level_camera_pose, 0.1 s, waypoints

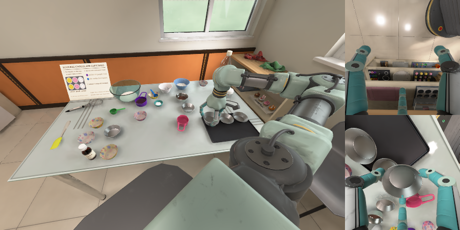R 209 455 440, 0 100 0, -90 0 -43, 81, tips 0 -51 146, 41 23 147, -41 24 147. L -506 406 -446, 0 100 0, 77 0 64, 142, tips 0 82 147, 71 -41 147, -71 -41 147. Base. Head -40 45. Camera 547, 0 70 71, 100 0 0
R552614360500600500410500457081t500500500i500500500m500500500 L374602138500600500577500564142t500500500i500500500m500500500 B500500500 E500500

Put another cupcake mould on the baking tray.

R586613352501600499409500458066t500501500i497498500m503498500 L373602138500600500577500564142 E504499
